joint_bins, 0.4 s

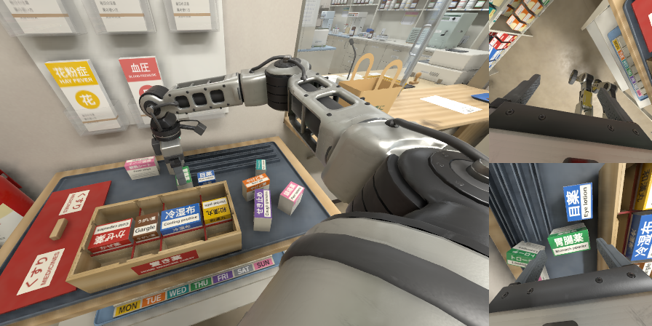R joints 94 38 -103 82 -85 81 -23, 518 -211 98, 0 0 -100, -91 41 0, 95. L joints -2 87 19 131 99 -104 52, 289 350 196, 0 0 -100, 17 -99 0, 110. Torso joints 384. Base. Head -46 41. Camera 99 -61 466, 53 -55 -65, -72 -69 0

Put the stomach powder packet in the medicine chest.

120 127 126 125 124 120 127 205 128 127 128 128 128 127 128 255 128 128 128 128 128 128
